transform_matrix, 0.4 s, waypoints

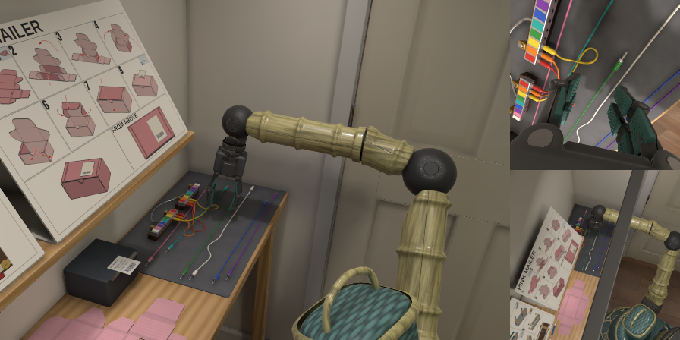R 701 -285 59, 4 17 -98, -76 -63 -14, 54. Base. Camera -118 454 763, 60 -64 -48, -70 -71 6
matrix: 0.649 -0.760 0.038 0.701 -0.753 -0.634 0.175 -0.285 -0.108 -0.142 -0.984 0.059; gripper: 0.054
base: 0.000 0.000 0.000

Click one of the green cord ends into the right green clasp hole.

matrix: 0.352 -0.935 -0.042 0.701 -0.928 -0.354 0.118 -0.291 -0.125 -0.003 -0.992 0.050
